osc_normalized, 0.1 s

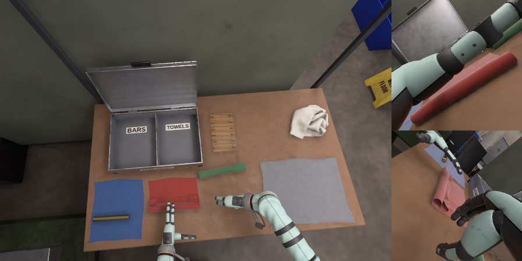R 580 -223 917, 7 23 -97, 25 94 24, 40, tips 13 13 104, 18 65 106, 4 65 105. L 526 -13 873, 45 -21 -87, -89 -8 -44, 81, tips 104 -6 30, 23 -120 81, 4 -128 85. Base. Camera 549 -97 1891, 34 -3 -94, -8 -100 0

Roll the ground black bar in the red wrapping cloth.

[0.000, 0.000, 0.000, 0.000, 0.000, 0.000, 0.01, 0.000, 0.000, 0.000, 0.000, 0.000, 0.000, 0.000, 0.000, 0.000, 0.001, 0.000, -0.021, 0.000, 0.000, 0.000, -1.00, 0.000, 0.000, 0.000, 0.000, 0.000, 0.000, 0.000, 0.000, 0.000, 0.000, 0.000, 0.000]
